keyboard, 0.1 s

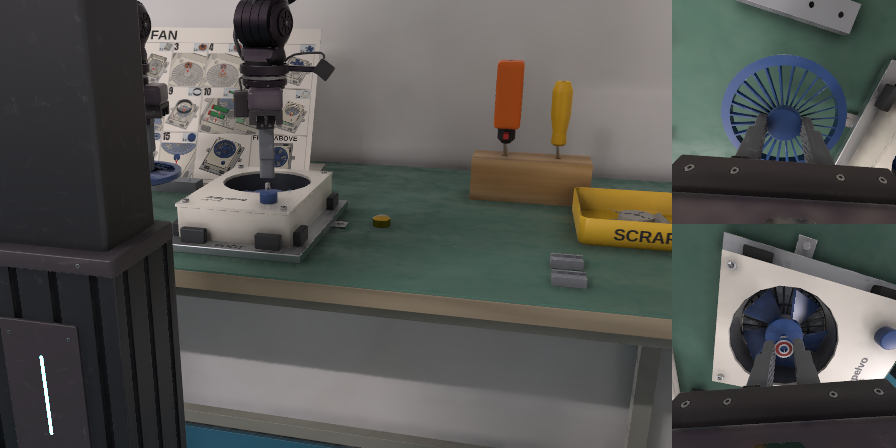R -102 254 1059, 0 100 0, 10 0 -100, 20. L -314 260 1112, 0 100 0, 100 0 -7, 37. Base. Camera 337, 0 31 95, 100 0 0

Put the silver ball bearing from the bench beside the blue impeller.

R> f3 x20 L> x10
